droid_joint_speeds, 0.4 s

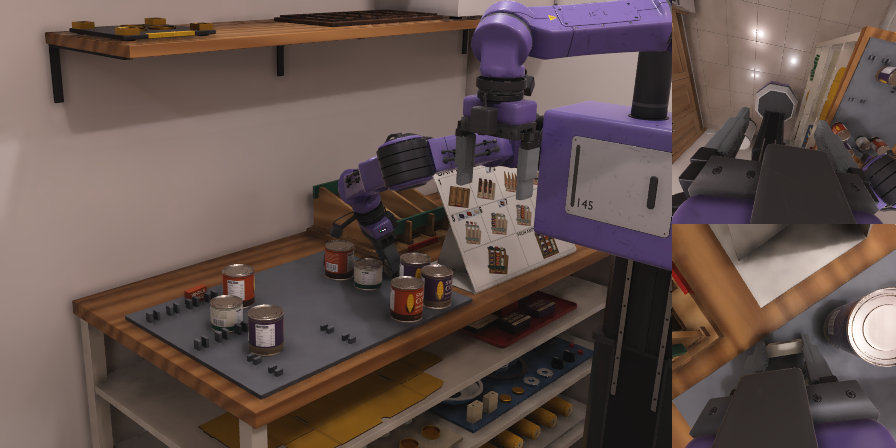R joints 90 5 -65 118 98 -77 110, 121 -535 923, -38 16 -91, 40 92 0, 49. L joints 152 -8 38 68 21 -103 71, 489 -17 1288, 0 0 -100, 0 -100 0, 94. Torso joints 839. Base. Camera 1445 635 1599, -66 -68 -31, -72 70 1

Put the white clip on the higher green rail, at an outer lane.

[0.18, -0.09, -0.31, 0.20, -0.09, -0.18, -0.23, 0.59, 0.00, 0.01, 0.00, 0.01, 0.00, 0.00, 0.00, 0.00, 0.000, 0.000, 0.000, 0.000]
